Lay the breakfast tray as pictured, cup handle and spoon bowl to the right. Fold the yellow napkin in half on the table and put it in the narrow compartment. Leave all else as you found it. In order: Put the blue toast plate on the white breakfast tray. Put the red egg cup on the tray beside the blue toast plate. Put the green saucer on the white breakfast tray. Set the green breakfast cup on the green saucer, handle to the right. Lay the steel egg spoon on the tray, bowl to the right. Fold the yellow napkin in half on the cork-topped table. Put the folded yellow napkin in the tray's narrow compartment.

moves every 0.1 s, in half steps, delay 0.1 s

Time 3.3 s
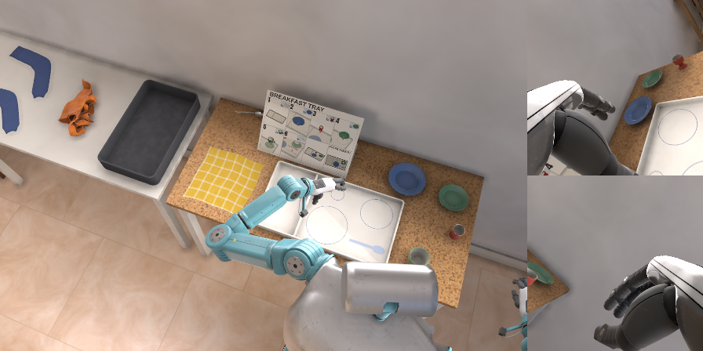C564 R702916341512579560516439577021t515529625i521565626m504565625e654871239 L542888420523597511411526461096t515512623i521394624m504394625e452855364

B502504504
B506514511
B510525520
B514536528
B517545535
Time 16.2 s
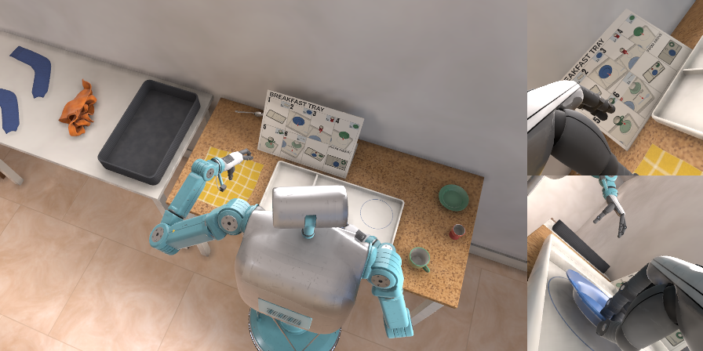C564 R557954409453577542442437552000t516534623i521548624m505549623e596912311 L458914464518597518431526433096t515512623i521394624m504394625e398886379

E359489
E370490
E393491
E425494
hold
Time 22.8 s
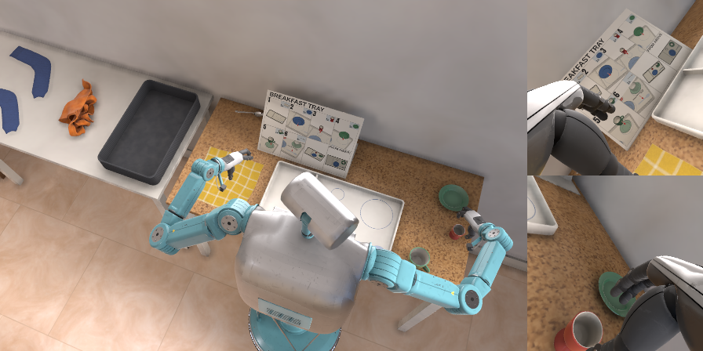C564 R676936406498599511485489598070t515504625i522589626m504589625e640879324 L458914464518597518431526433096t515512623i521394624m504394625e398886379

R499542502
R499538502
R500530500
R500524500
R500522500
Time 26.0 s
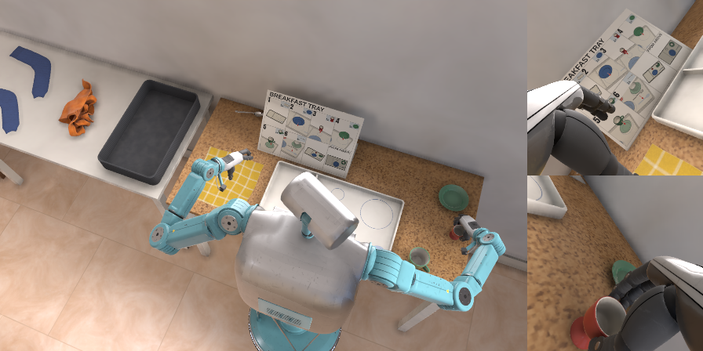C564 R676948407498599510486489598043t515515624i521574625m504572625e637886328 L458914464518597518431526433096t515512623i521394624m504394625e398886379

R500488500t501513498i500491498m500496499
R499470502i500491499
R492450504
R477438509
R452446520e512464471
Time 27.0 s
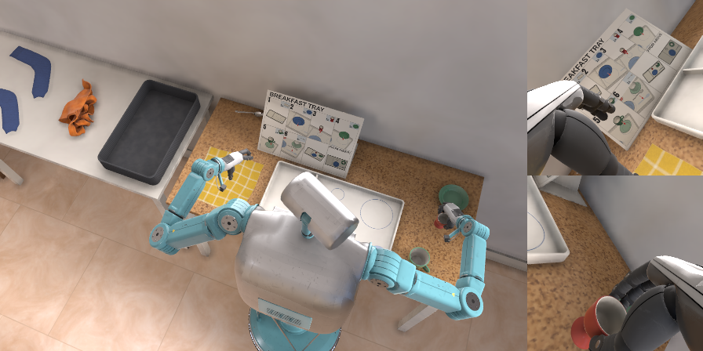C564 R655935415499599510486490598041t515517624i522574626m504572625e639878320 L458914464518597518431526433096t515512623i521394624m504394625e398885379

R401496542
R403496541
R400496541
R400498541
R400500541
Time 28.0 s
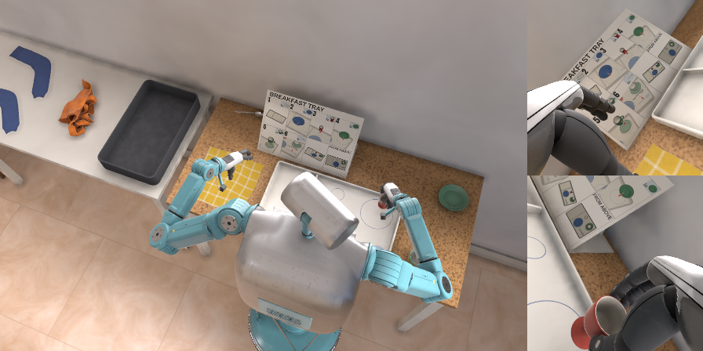C564 R599934438498599510486489598041t515517624i522574626m504572625e622903343 L458914464518597518431526433096t515512623i521394624m504394625e398885379

R401502539
R401502539
R403502541
R407502539
R419502534
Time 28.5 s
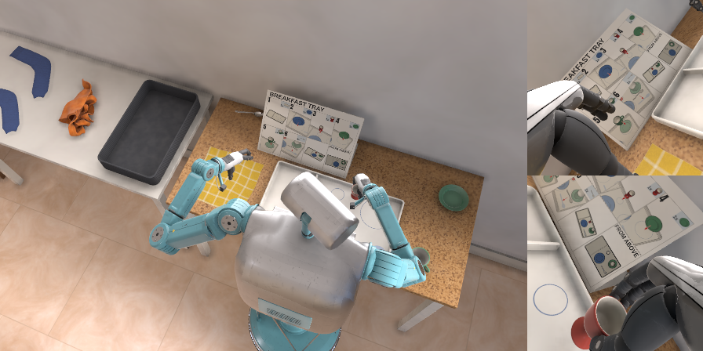C564 R575935448498599510486490598041t515517624i522573626m504572625e609910356 L458914464518597518431526433096t515512623i521394624m504394625e398885379

R437500525
R460500516
R482500506
hold
hold
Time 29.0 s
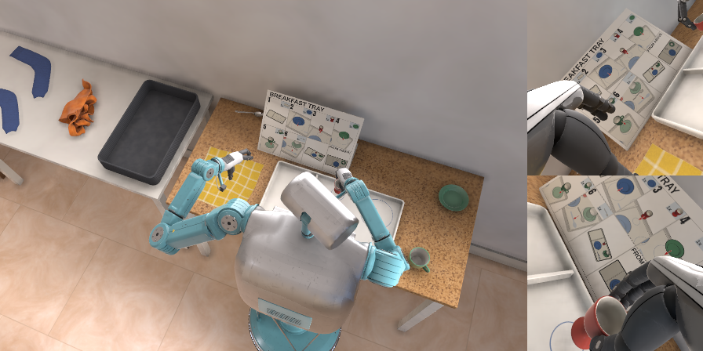C564 R560935454498599510486490598041t515517624i522573626m504572625e598912365 L458914464518597518431526433096t515512623i521394624m504394625e398885379

hold
R500522500
R500542500
R500542500
R500532500
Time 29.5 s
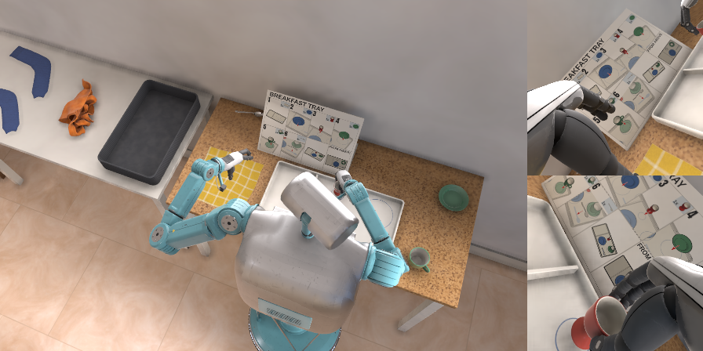C564 R560941454498599510486489598041t515517624i522573626m504572625e598913363 L458914464518597518431526433096t515512623i521394624m504394625e398885379

R500528500
R501524498
R500512500
R500504500
hold
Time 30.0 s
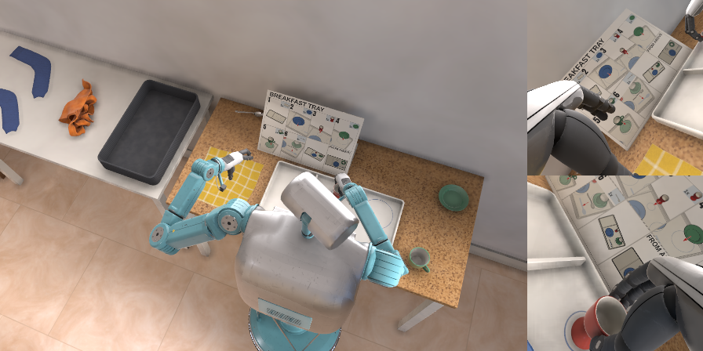C564 R560947454498599510486489598041t515517624i522573626m504572625e597914361 L458914464518597518431526433096t515512623i521394624m504394625e398885379

hold
Rt501506499i500496499m500498499
Rt500501500i500499500m500499500
Rt500499500i500501500m500501500
Rt500499500i500502500m500502500
Rt500498500i500503500m500503500
Rt500498500i500503500m500503500
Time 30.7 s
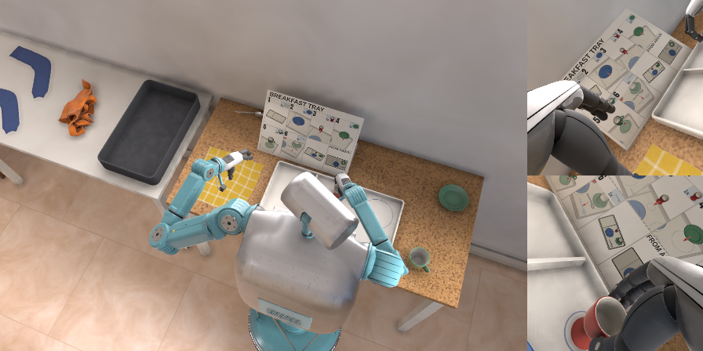C564 R560947454498599511486489598045t515514624i522575626m504573625e597914361 L458914464518597518431526433096t515512623i521394624m504394625e398885379

Rt500492500i500509500m500510500
Rt500491500i500511500m500512500
Rt501494500
hold
hold
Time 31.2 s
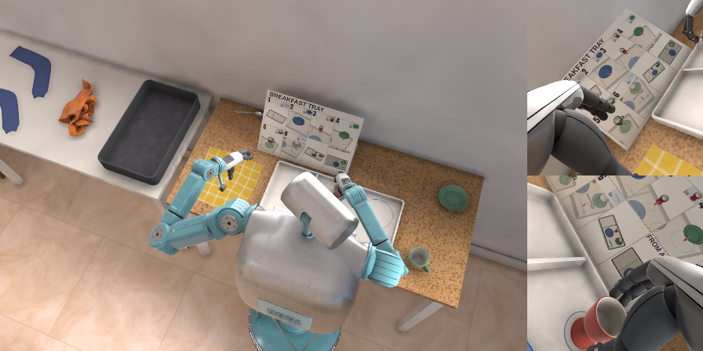C564 R560947454498599511486489598066t515506624i522587626m504587625e597914361 L458914464518597518431526433096t515512623i521394624m504394625e398885379

Ri499500500
R500492500
R500478500
R500464500
R500452500
R500450500
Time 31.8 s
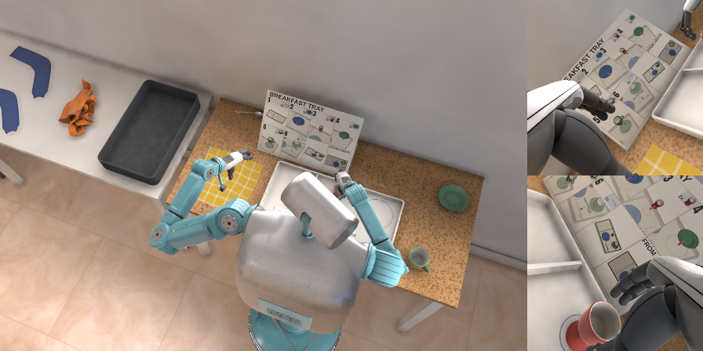C564 R560942454498599511486489598067t515506624i521587626m504587625e598913362 L458914464518597518431526433096t515512623i521394624m504394625e398885379

R500456500
R500470500
hold
hold
hold
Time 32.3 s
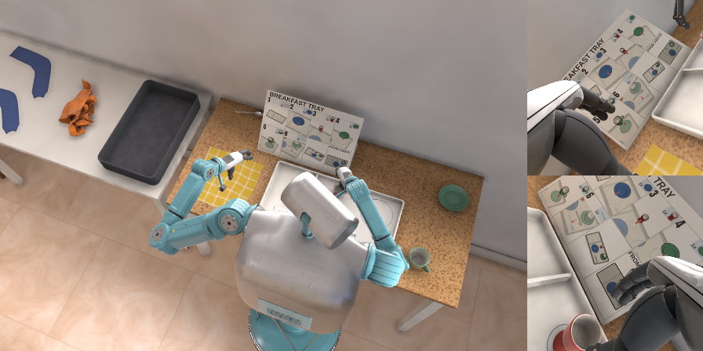C564 R560933454498599511486489598067t515506624i521587626m504587625e598912365 L458914464518597518431526433096t515512623i521394624m504394625e398885379

hold
R532496496500500503500t500504500i500499500m500497500
R567492489500502506500t500510500i500493500m500492500
R592492484501504508500t500513500i500490500m500488500
R605492481501504511500t500512500i500489500m500488500
R611494481502504513500t500510500i500488500m500488500
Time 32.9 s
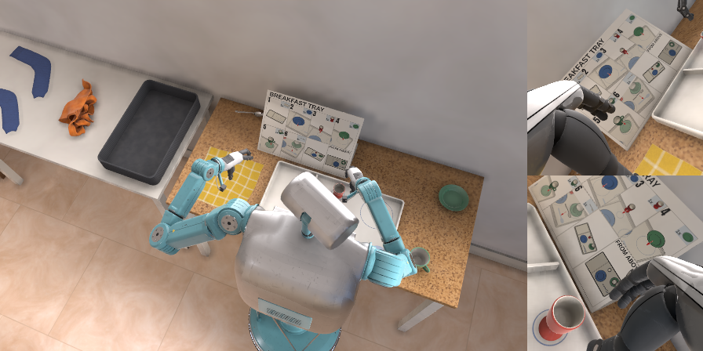C564 R572932452495599511487488599052t515514624i521581626m504580625e606911360 L458914464518597518431526433096t515512623i521394624m504394625e398885379

R612496479505506510500t500509500i500487500m500488500
R610500478506506508500t500509500i500491500m500495500
R609502477509506508500t500507500i500493500m500495500
R610506475512506508500t500506498i500493498m500496499
R610510473513508506500t499500500i500498500m500498500
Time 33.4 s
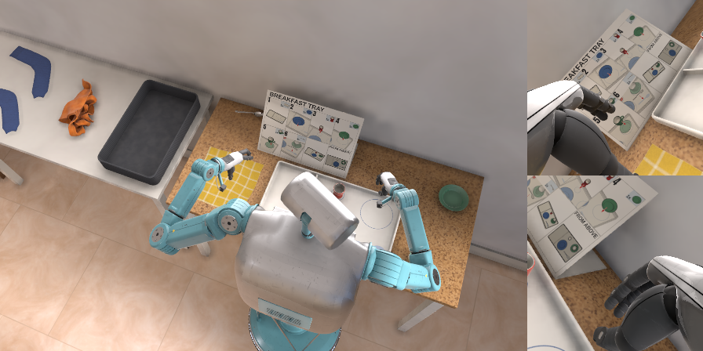C564 R602931447486598517493482598023t516528624i521566626m504566625e622904345 L458914464518597518431526433096t515512623i521394624m504394625e398886379

R608512471515510504500t500502499i500497499m500499499
R605514471516512503500t501512497i500492498m500497499
R605518469516514500500t500499500i501500500m500501500e510482454
R604520467518514497500t500505499i500497499m500498500e505488457
R601522465521516494500t499494502i500506501m500502501e500494460
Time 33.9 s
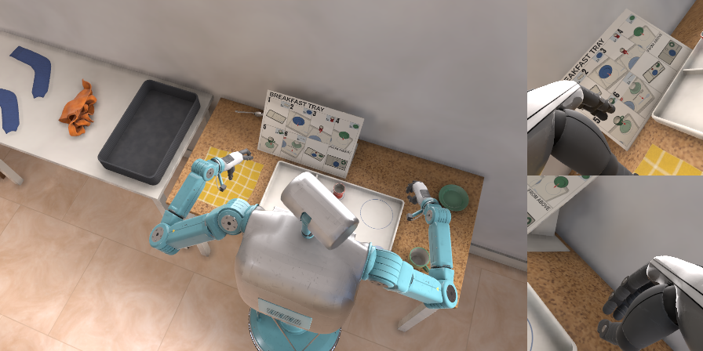C564 R631934439485594531504469595009t516536622i521558624m504562624e629896331 L458914464519597518431526433096t515512623i521394624m504394625e398885379

R601524465522520493500i500504501m500501501
R595526465522526490500
R589528466520528486500
R578526469517528483500
R569524474516530482500
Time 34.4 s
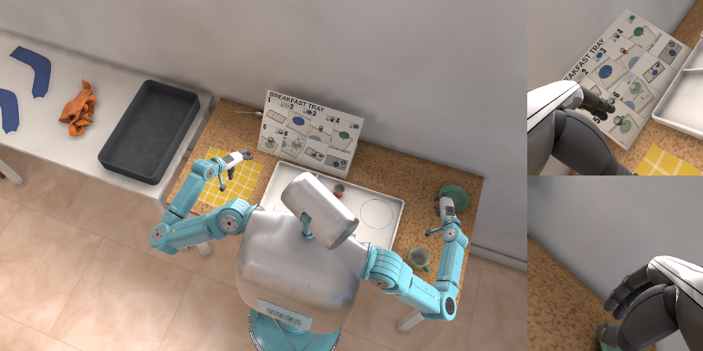C564 R658940431500586551518450584018t515531624i521563625m504564625e625898322 L458914464518597518431526433096t515512623i521394624m504394625e398886379

R558520478513528485500
R544516482510522488500
R525510489505514491500
hold
hold
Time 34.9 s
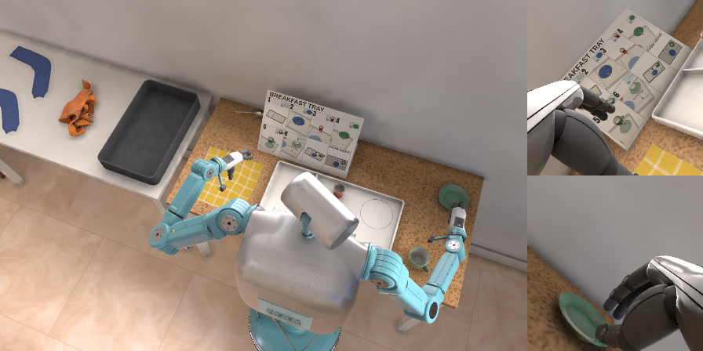C564 R673944425523579557529438573018t515530624i521563625m504564626e615907324 L458914464518597518431526433096t515512623i521394624m504394625e398886379

hold
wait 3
R499500502
hold
hold
hold
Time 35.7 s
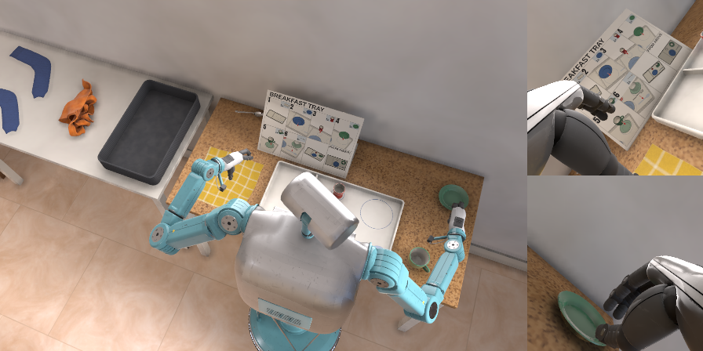C564 R673944426523579557529438573018t515530624i521563625m504564626e615907324 L458914464518597518431526433096t515512623i521394624m504394625e398886379

R505520507
R507540514
R507546519
R507538522
R508526525
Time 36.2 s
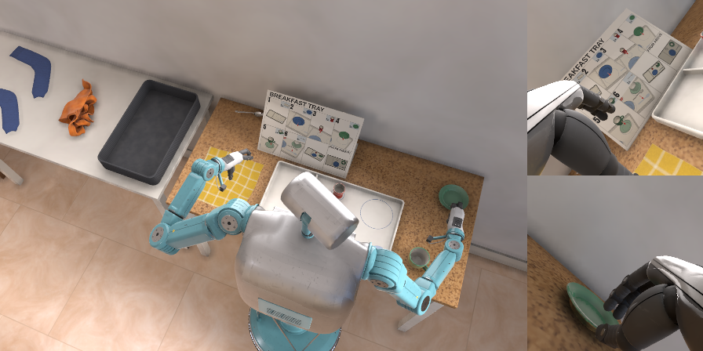C564 R674953430523579557529438573018t515530624i521563625m504564626e611911335 L458914464518597518431526433096t515512623i521394624m504394625e398886379

R511518525
R511514525
R509512523
R506508515
hold
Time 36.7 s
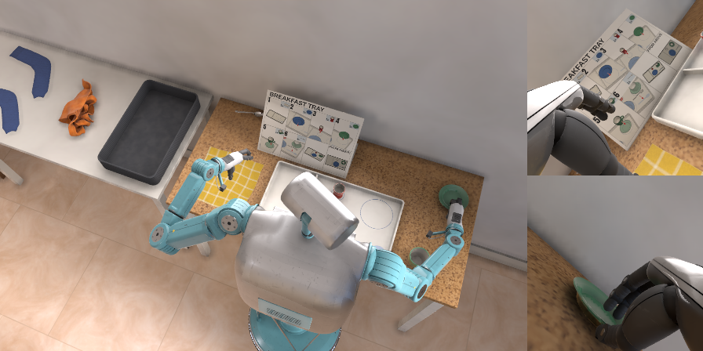C564 R676956435523579557529438573018t515530624i521563625m504564626e611911344 L458914464518597518431526433096t515512623i521394624m504394625e398886379

hold
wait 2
Ri500495500m500495500
Rt500499500
Ri500494500m500494500
Ri500494500m500494500
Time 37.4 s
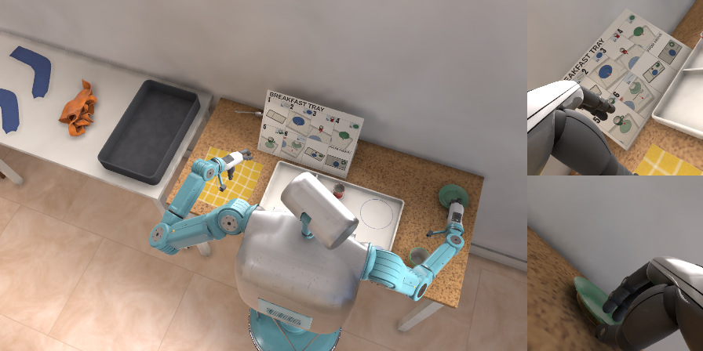C564 R677956435523579557529438573014t515530624i521559626m504559626e611911345 L458914464518597518431526433096t515512623i521394624m504394625e398886379

Ri500494500m500494500
Ri500494500m500494500
Rt500503500i499497499m500499499
Rt501515496i499491495m500497497
Rt503527490i498485491m501493495
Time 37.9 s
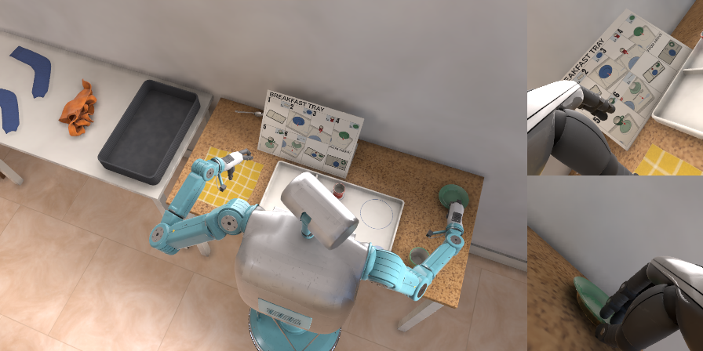C564 R677956435523579557529438573006t515531624i521551625m504552625e611911345 L458914464518597518431526433096t515512623i521394624m504394625e398886379

Rt504533484i498480488m501490494
R500488500
R500468500t503533484i495480490m500489495
R501444498t503532484i497479489
R501426498t504531485m501488494e549464439
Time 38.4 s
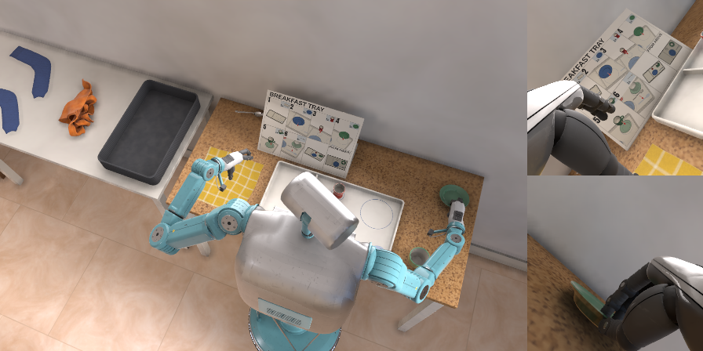C564 R677950436523579557529438573000t515537623i521550624m503551624e614910339 L458914464518597518431526433096t515512623i521394624m504394625e398886379

R496422486500494500500i497478487
R490432465502486501500
R480452443500478503500t504528486i498476486m497487492
R470472427502468501500
R459484428502462501500
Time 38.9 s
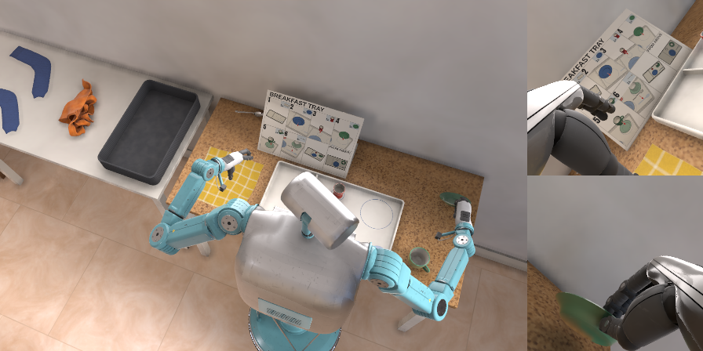C564 R674935427516579559520439577000t515539622i521550625m508552625e621902325 L458914464518597518431526433096t515512623i521394624m504394625e398885379

R450486442503462500500
R434482460503462500500
R416480476500462500500
R404480487500466500500t505528486e493490465
R396480493502472501500e487492466
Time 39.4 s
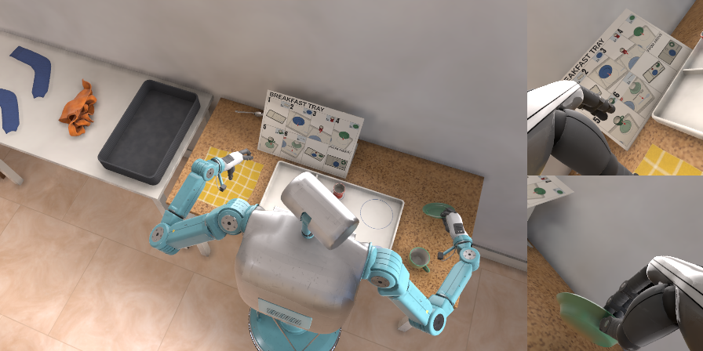C564 R655931415495579561493439579000t515539622i521551625m507552625e617901314 L458914464518597518431526433096t515512623i521394624m504394625e398885379

R392486498502480501500e477498465
R391492499502486501500t506527486m498486491e470502467
R389500501e468502467
R390506503
R391514508500502500500m501488492
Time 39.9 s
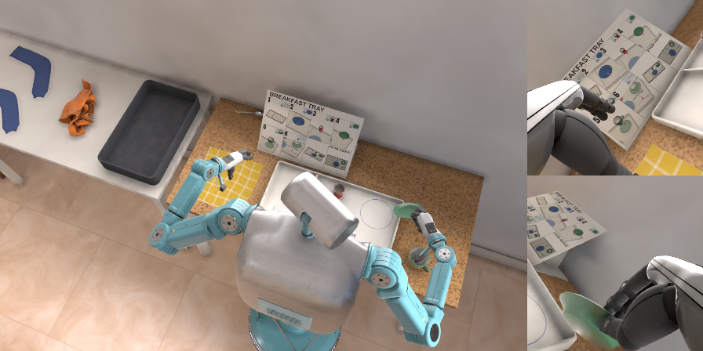C564 R625929414487579560482439577000t515538622i521551625m503551624e611900304 L458914464518597518431526433096t515512623i521394624m504394625e398886379

R398520516500508500500
R411522519502510501500
R433518517502508501500
R458510512t505527487m499487492
R482504506500502500500
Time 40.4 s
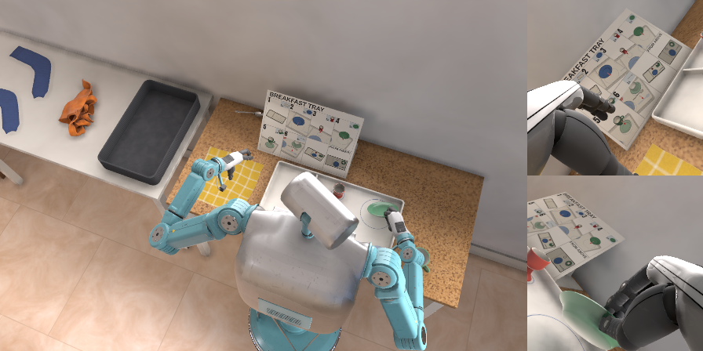C564 R602934418491579561488438578000t516538622i521551625m506551624e602903300 L458914464518597518431526433096t515512623i521394624m504394625e398886379

hold
Rm501488493
hold
hold
R500524500
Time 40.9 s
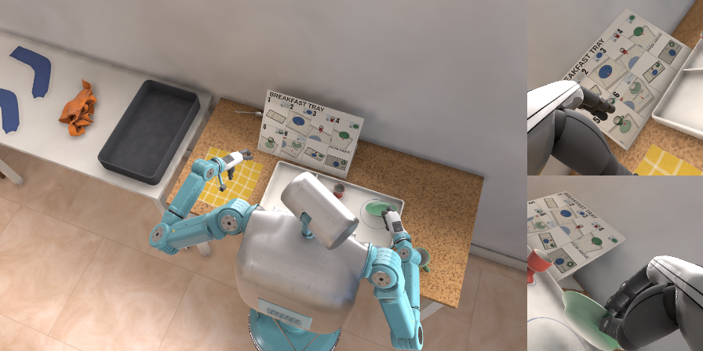C564 R601934419491579561488439578000t516538622i521551625m503550624e600905301 L458914464518597518431526433096t515512623i521394624m504394625e398886379

R500548500
R500558500
R500558500
R498552499
R500542500m502490494
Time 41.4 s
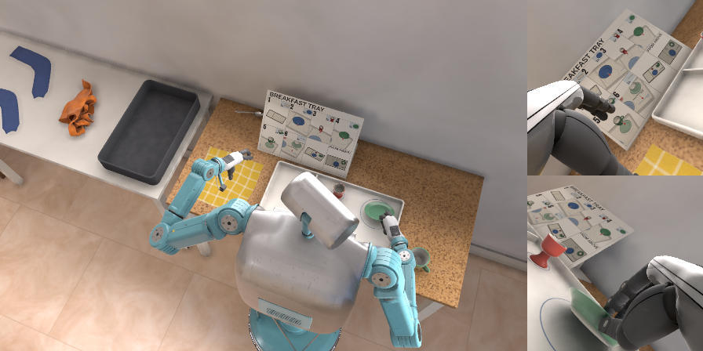C564 R601947419491579561488438578000t517537623i521550625m503549623e599906303 L458914464518597518431526433096t515512623i521394624m504394625e398886379

R502534501
R500530500t504530486m502493496
R501518498
Rt503532484
hold
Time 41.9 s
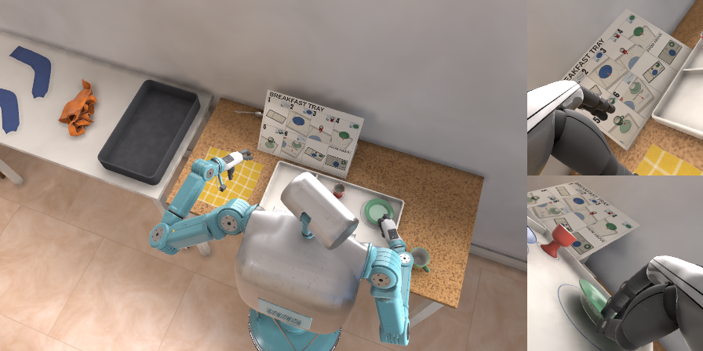C564 R601954419491578562488438577000t517535624i521549624m504548622e592910306 L458914464518597518431526433096t515512623i521394624m504394625e398886379

hold
R500504500t501517494i499489495m501496498
Rt501500500i500499500m500499500
Rt500499500i500501500m500501500
Rt500499500i500502500m499502500
Rt500500499i500502500m500503500
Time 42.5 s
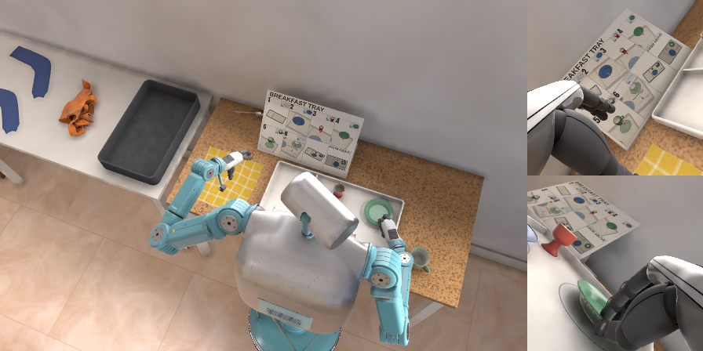C564 R601954418491579561488438578002t517532624i521550624m504548623e592910306 L458914464518597518431526433096t515512623i521394624m504394625e398886379

Rt500499499i500503500m500503500
Rt499495499i500510500m500511501
Rt499495500i500510501m500511502
Rt498496501i500508501m500509502
Rt498498501i500504501
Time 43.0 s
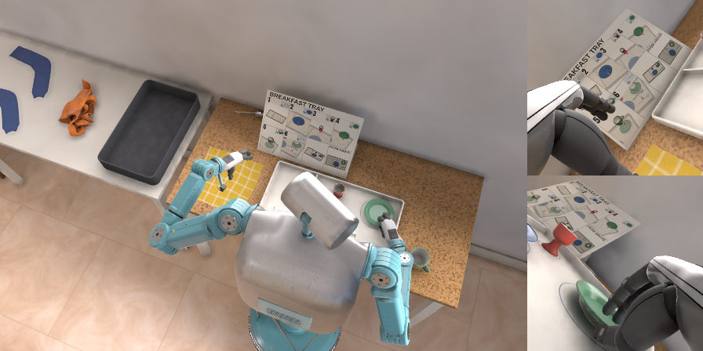C564 R601954419491579561488438578016t517528623i521559624m503559623e592910306 L458914464518597518431526433096t515512623i521394624m504394625e398886379

R500498494t499501501m501502501
R501492483
R504488474t500502500
R503486471t500503500
R505476473
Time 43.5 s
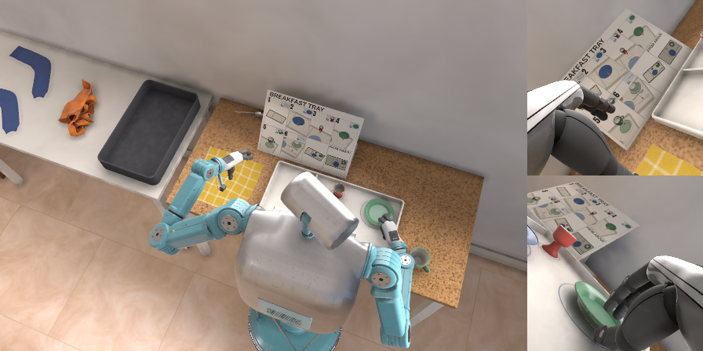C564 R602953415491579561488439578020t515527625i521563625m504563625e592909303 L458914464518597518431526433096t515512623i521394624m504394625e398886379

R504458477t500502500
R504448480
R503446484
R501460490
R501480496
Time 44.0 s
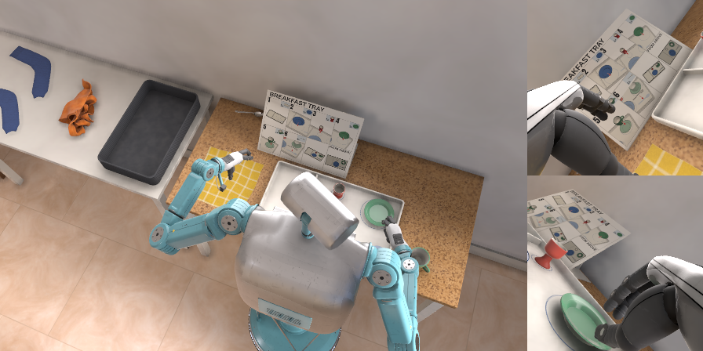C564 R603942409491579561488439578018t515530625i521563625m504563625e597901295 L458914464518597518431526433096t515512623i521394624m504394625e398886379

hold
R499500502
hold
hold
R523488483489500507500t500495500i500506500m500506500e550462487
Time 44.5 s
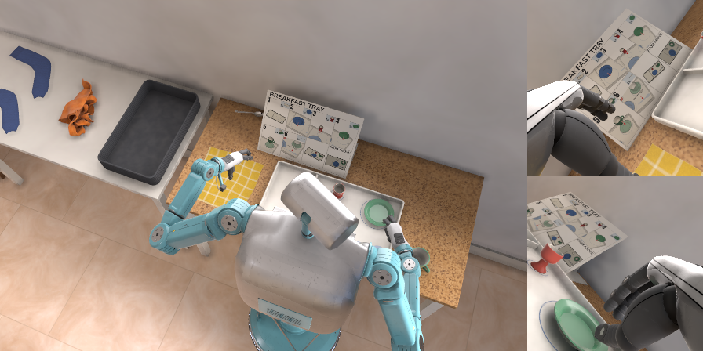C564 R603939409491579561488439578018t515530625i521563625m504563625e598900293 L458914464518597518431526433096t515512623i521394624m504394625e398886379

R544476464477500515500t500489500i500512500m500511500e592426478
R554474454472504518500t500484500i500516500m500516500e595408478
R557478451472510518500t500482500i500518500m500517500e574408481
R553482453473516516500t500482500i500518500m500518500e545422481
R547486456474522515500t500482500i500518500m500518500e505456475
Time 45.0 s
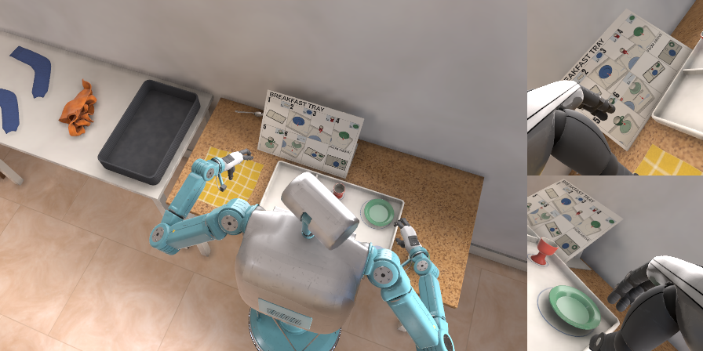C564 R613935399483587545497454589049t515515625i521579626m504579625e616882289 L458914464518597518431526433096t515512623i521394624m504394625e398886379

R545492457476526513500t500483500i500517500m500518500e481482476
R543494458477528512500t500486499i500510500m500514500e465502476
R542496460477530512500i500507499e457518479
R541496461478530513500t500496499e454530487
R537498466481530513500e461528493
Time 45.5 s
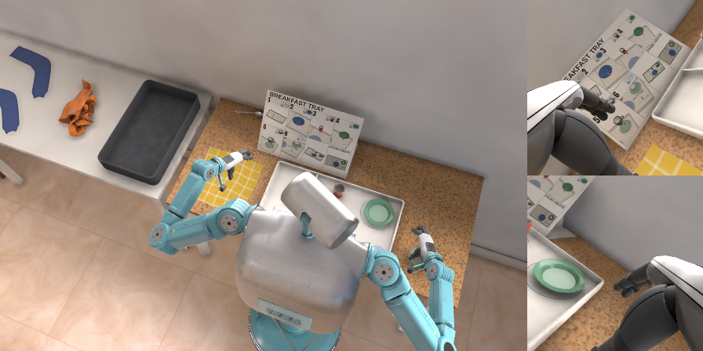C564 R626932386480594528527478594096t515490624i521603625m504604625e609879282 L458914464518597518431526433096t515512623i521394624m504394625e398886379

R533506470483528514500e477518499
R525520477487518510500
R517530486495508503500
R508522494497504500500
hold
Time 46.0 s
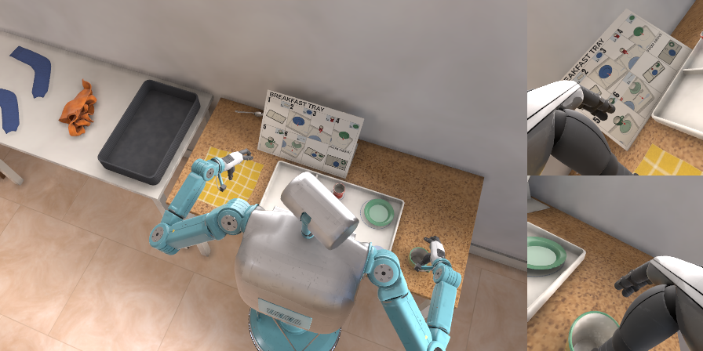C564 R633936379476595522544491589096t515489624i521604625m504604625e606882282 L458914464518597518431526433096t515512623i521394624m504394625e398885379

hold
R500518500
R500536500
R500540500
R500538500
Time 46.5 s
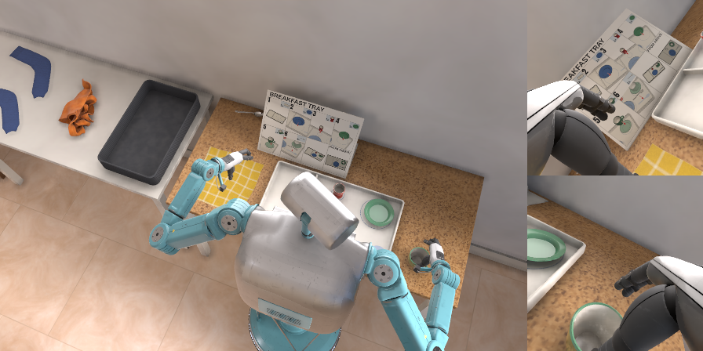C564 R633940379476595521545492589096t515489624i521604625m504604625e606883283 L458914464518597518431526433096t515512623i521394624m504394625e398885379

R498534499
R500528500
R500522500
R500520500
R500512500
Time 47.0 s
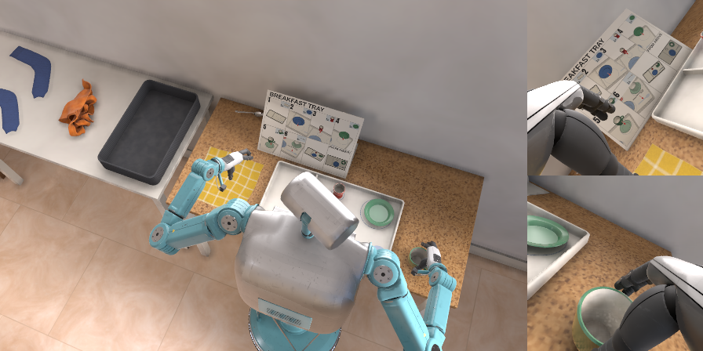C564 R633950379476595521545491589096t515489624i521604625m504604625e605886285 L458914464518597518431526433096t515512623i521394624m504394625e398885379

hold
hold
Rt500502501i500497501m500497500
Rt500504501i500495501m500495500
Rt500505501
Rt500505501i500496500m500495500
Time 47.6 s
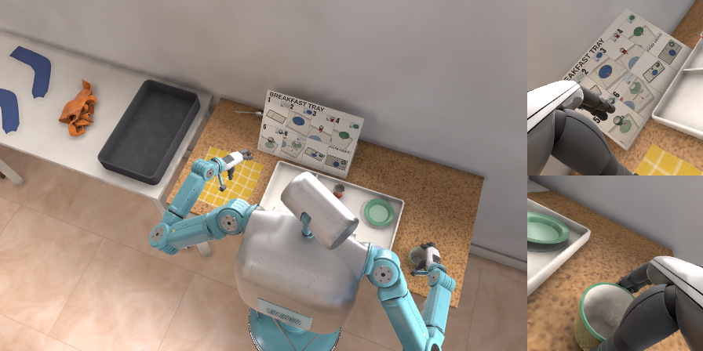C564 R633950379476595521545491589092t515492624i521599626m504600625e605887285 L458914464518597518431526433096t515512623i521394624m504394625e398885379

Rt500499500i500497499m500495500
Ri500497500m500495500
Rt500498500i500496500m500495500
Ri500495500m500495500
Ri500496500m500495500
